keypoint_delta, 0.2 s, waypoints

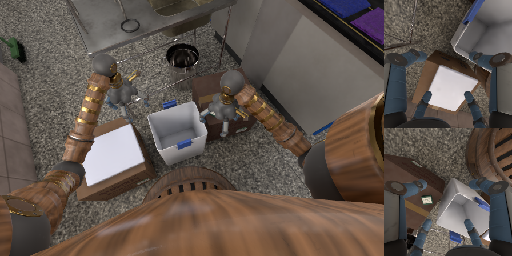R 138 765 382, 0 100 0, -100 0 -10, 139, tips 0 -79 179, 80 0 179, 0 79 179, -79 0 179. L -313 767 458, 1 100 0, 100 -1 9, 139, tips 0 79 179, 79 0 179, 0 -79 179, -79 0 179. Camera 1314, 0 92 40, 100 0 0

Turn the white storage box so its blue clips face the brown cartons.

R500521500504499499495499499t500501500i500500500m500500500r500500500 L500521499504499501495499501i500500500m500500500r500500500
